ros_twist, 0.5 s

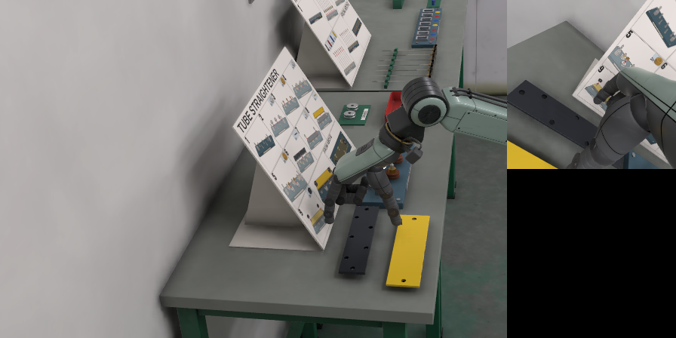R 504 256 905, -1 0 -100, 98 18 0, 77, tips 19 -11 148, 19 118 150, 8 53 90, -13 48 79. Base. Camera 35 1573 1749, 41 -79 -46, -91 -41 -11

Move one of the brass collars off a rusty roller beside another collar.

twist: {linear: {x: 0.008, y: -0.123, z: 0.045}, angular: {x: 0.01, y: -0.04, z: -0.02}}
gripper: {position: 0.049}
thumb: {thumb_x: 0.001, thumb_y: 0.033, thumb_z: 0.001}
index: {index_x: 0.001, index_y: -0.034, index_z: 0.000}
middle: {middle_x: 0.000, middle_y: 0.000, middle_z: 0.000}
ring: {ring_x: 0.000, ring_y: 0.000, ring_z: 0.000}
cmd_vel: {linear: {x: 0.000, y: 0.000}, angular: {z: 0.000}}
